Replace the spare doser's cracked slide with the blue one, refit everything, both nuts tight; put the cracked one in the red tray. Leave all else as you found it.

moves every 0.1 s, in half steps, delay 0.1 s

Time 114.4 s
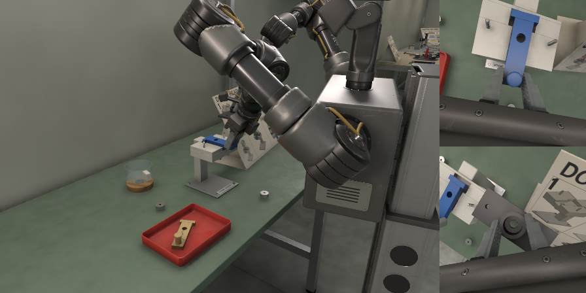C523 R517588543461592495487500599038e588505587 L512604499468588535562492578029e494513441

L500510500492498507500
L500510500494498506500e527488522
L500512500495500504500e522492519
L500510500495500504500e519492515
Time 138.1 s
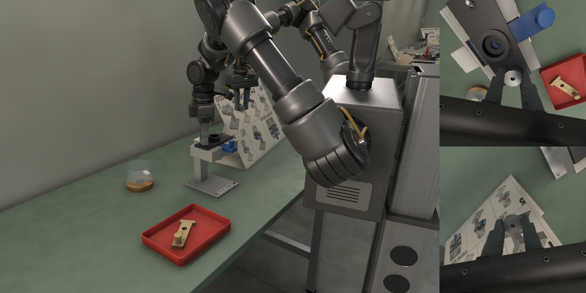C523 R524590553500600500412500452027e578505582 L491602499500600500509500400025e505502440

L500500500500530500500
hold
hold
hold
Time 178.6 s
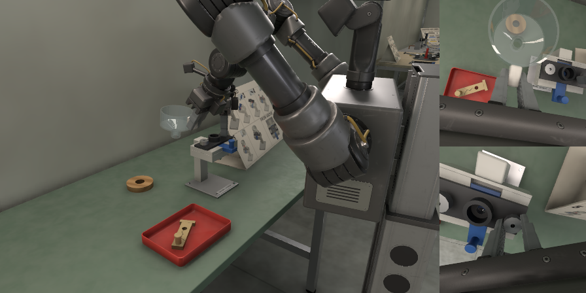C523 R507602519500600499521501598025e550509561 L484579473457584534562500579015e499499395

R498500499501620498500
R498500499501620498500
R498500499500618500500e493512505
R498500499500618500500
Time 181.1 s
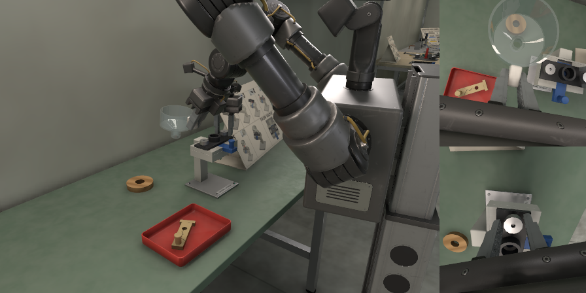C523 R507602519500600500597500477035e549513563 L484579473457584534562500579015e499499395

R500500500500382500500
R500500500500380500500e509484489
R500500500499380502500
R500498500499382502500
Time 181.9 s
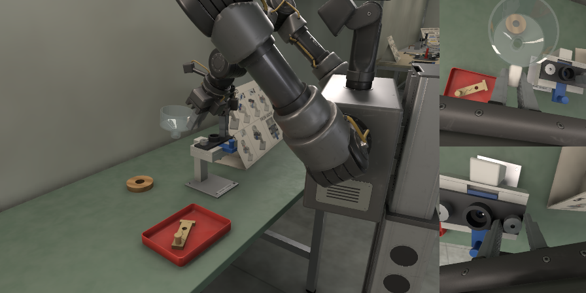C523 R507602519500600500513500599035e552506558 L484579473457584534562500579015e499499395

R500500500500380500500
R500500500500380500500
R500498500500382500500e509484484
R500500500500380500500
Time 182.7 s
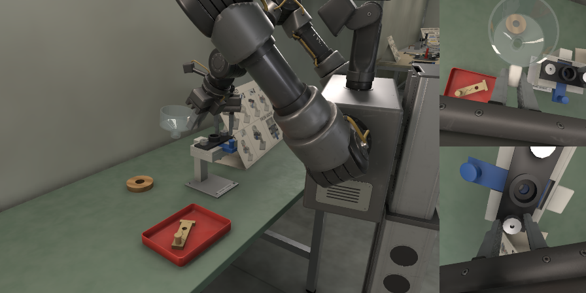C523 R507602519500600500400500502035e555501552 L484579473457584534562500579015e499499395

R500500500500382500500
R500500500500390500500
R500500500500426500500
hold
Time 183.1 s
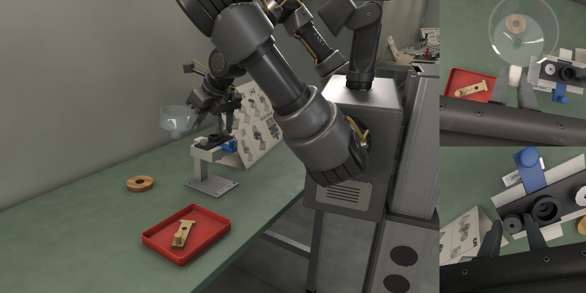C523 R507602519500600500430500429035e555500550 L484579473457584534562500579015e499499395

hold
R500500500500500500481
hold
hold
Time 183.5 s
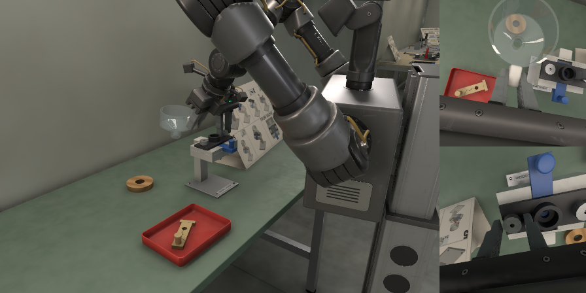C523 R507602519500600500440500420032e555500550 L484579473457584534562500579015e499499395

hold
hold
hold
R501498498500546500500
R501498498500594500500
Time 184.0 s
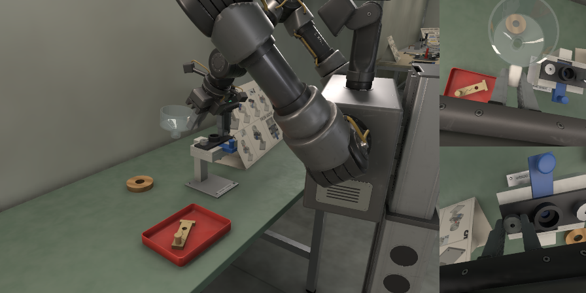C523 R507602519500600501438501422025e555500550 L484579473457584534562500579015e499499395

R501498498500616500500e495512518
R501498498500620500500
R499500497500620500500
R499500497500620500500e494512515
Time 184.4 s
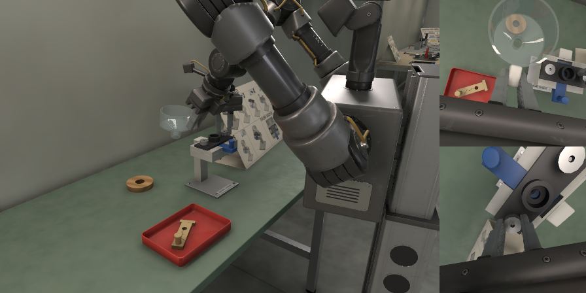C523 R507602519500600500401500489025e554502553 L484579473457584534562500579015e499499395

R499500497500620500500
R499500497500620500500
R499500497500620500500
R498500499500618500500e493512512
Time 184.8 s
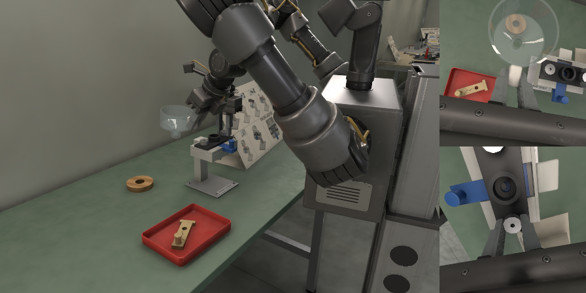C523 R507602519500600500426500567025e553505556 L484579473457584534562500579015e499499395

R498500499500620500500
R498500499500620500500
R498500499500620500500
R498500499500618500500e492512510
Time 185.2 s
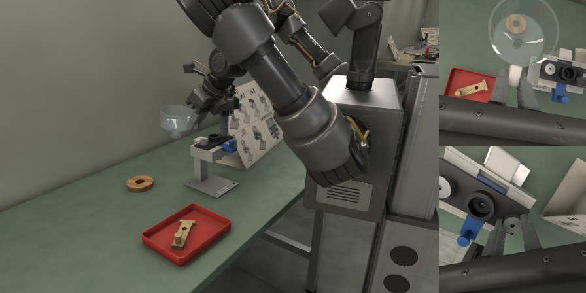C523 R507602519500600500500500600025e551508560 L484579473457584534562500579015e499499395

R498500499500618500500
R498500499500620500500
R498500499500620500500
R498500499500620500500e493512505
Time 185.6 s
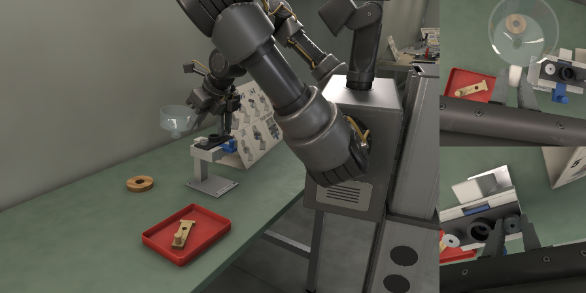C523 R507602519500600500574500567025e550511562 L484579473457584534562500579015e499499395

R498500499501620498500
R500500500501620498500
R500500500500618500500e492512507
R500500500500618500500
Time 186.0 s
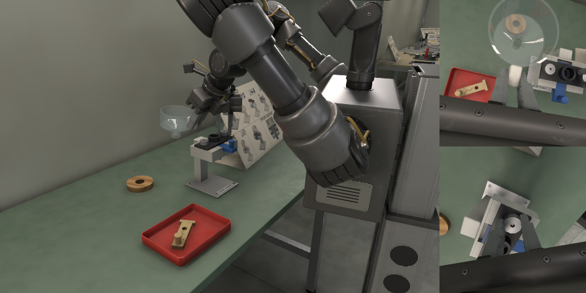C523 R507602519500600500599500490025e548514564 L484579473457584534562500579015e499499395

R500500500500620500500
R500500500500620500500
R500500500500620500500e494512503
R500500500500612500510
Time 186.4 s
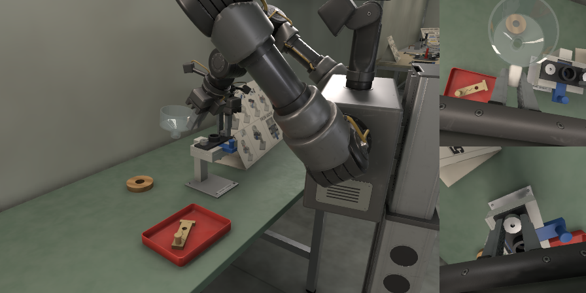C523 R507602519500600500560500420025e546517566 L484579473457584534562500579015e499499395

R500500500500574500500
hold
R500500500500506500500
hold
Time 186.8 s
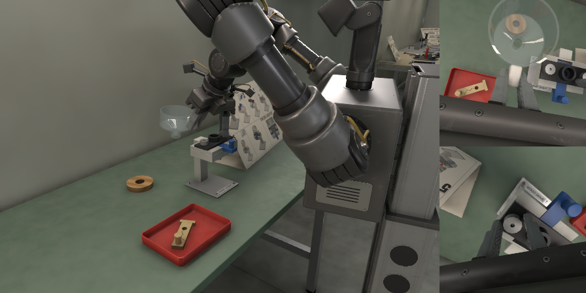C523 R507602519500600500520500402035e546518566 L484579473457584534562500579015e499499395

hold
R500500500500452500500
R500500500500406500500e507486492
R502498501500384500500
R503498499500382500500
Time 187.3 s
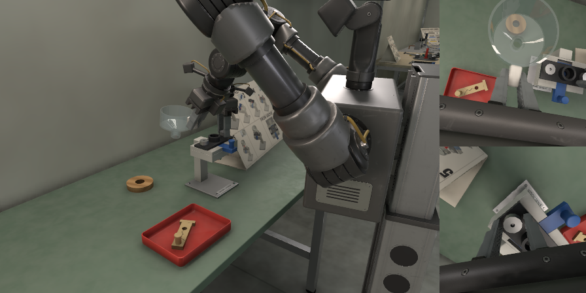C523 R507602519500600500549500413035e546517566 L484579473457584534562500579015e499499395

R501500498500382500500e507486492
R500500500500382500500
R500500500500382500500
R500500500500380500500e508484490
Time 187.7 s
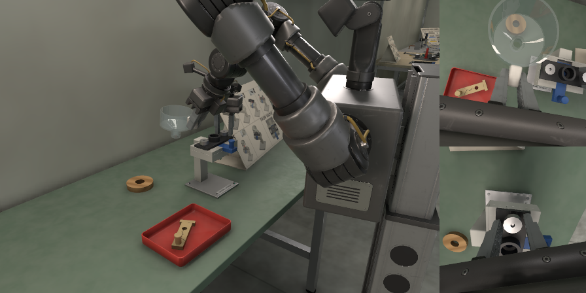C523 R507602519500600500597500477035e548514564 L484579473457584534562500579015e499499395

R500500500500380500500
R502498501500382500500
R500498500500382500500e510484490
R500500500500382500500
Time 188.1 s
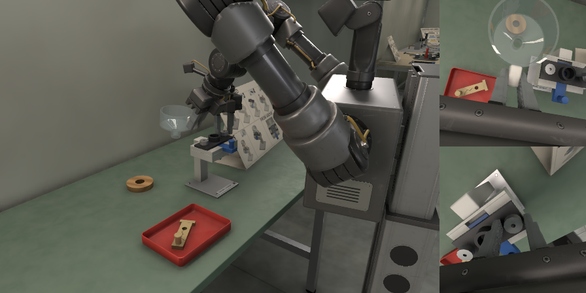C523 R507602519500600500582500557035e549512562 L484579473457584534562500579015e499499395

R500500500499380502500
R500500500499382502500e510484490
R500500500500382500500
R500500500500380500500
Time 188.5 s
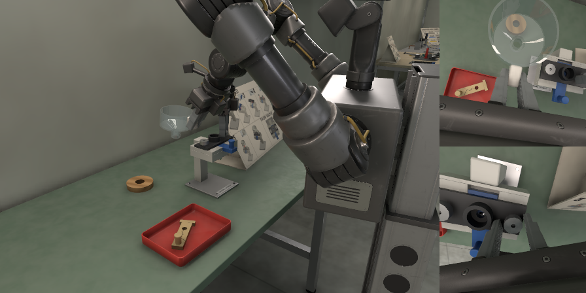C523 R507602519500600500513500599035e551509560 L484579473457584534562500579015e499499395

R500498500500382500500
R500498500500382500500e509484484
R502500501500380500500
R501500498500380500500
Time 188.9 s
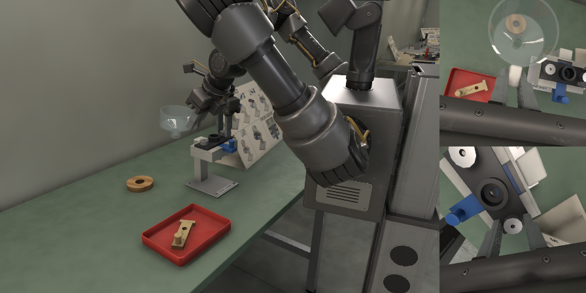C523 R507602519500600500435500576035e552506557 L484579473457584534562500579015e499499395

R500500500500380500500e509484484
R500500500500382500500
R500500500498380499500
R500500500498380499500e509486484
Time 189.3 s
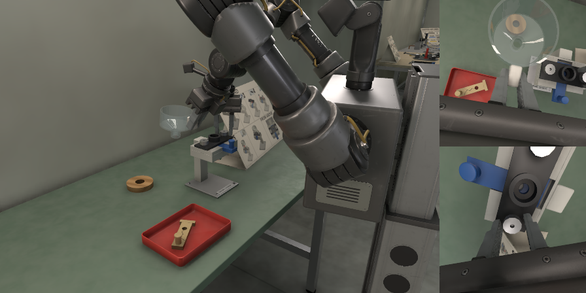C523 R507602519500600501400500503035e554503554 L484579473457584534562500579015e499499395

R500498500500380500500
R502498501500390500500
R503500499500428500500
R500500500500470500500
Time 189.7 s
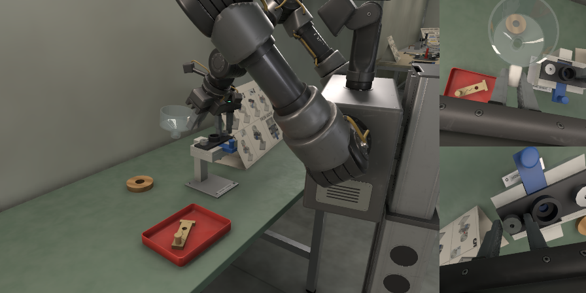C523 R507602519500600500430500429035e555500551 L484579473457584534562500579015e499499395

hold
R500500500500500500481
hold
hold
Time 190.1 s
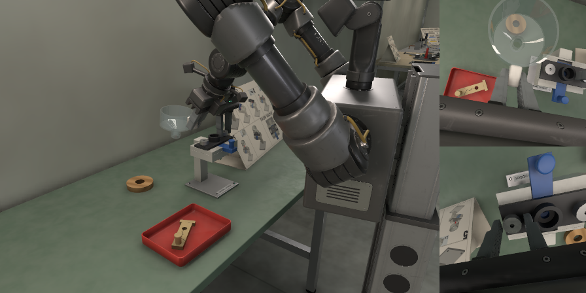C523 R507602519500600500440500420035e555500550 L484579473457584534562500579015e499499395

hold
hold
hold
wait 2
R498500499500542500500
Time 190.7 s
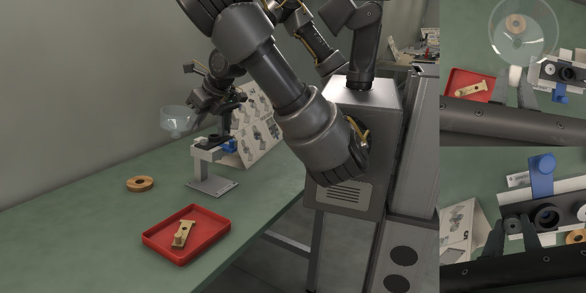C523 R507602519500600500440500420026e555500550 L484579473457584534562500579015e499499395

R498500499500586500500
R498500499500608500500e494510515
R500500500500610500500
R500500500500612500500
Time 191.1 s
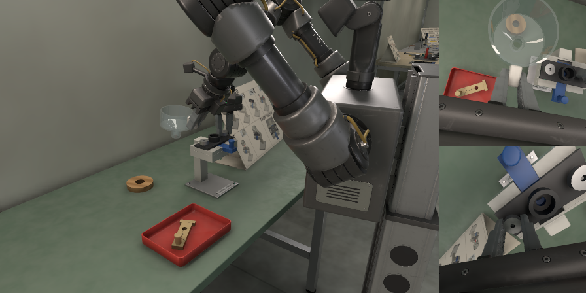C523 R507602519500600500407500464025e554501552 L484579473457584534562500579015e499499395

R500500500500610500500
R500500500500610500500e494510511
R500500500500610500500
R500500500500610500500
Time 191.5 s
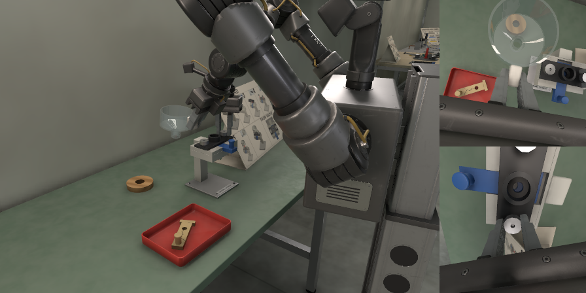C523 R507602519500600500408500540025e553504555 L484579473457584534562500579015e499499395

R500500500500610500500
R500500500500610500500
R500500500500606500500e493510508
R500500500500582500500
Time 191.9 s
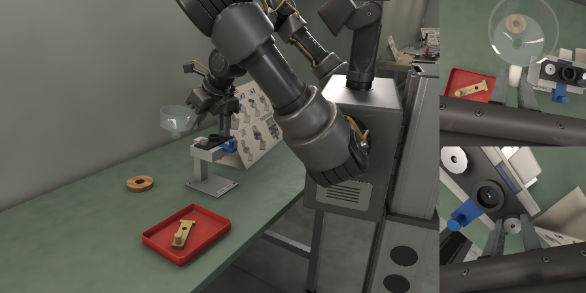C523 R507602519500600500462500592025e552507559 L484579473457584534562500579015e499499395

R500500500500556500500
R500500500500540500500
R500500500500536500500
R500500500500536500500
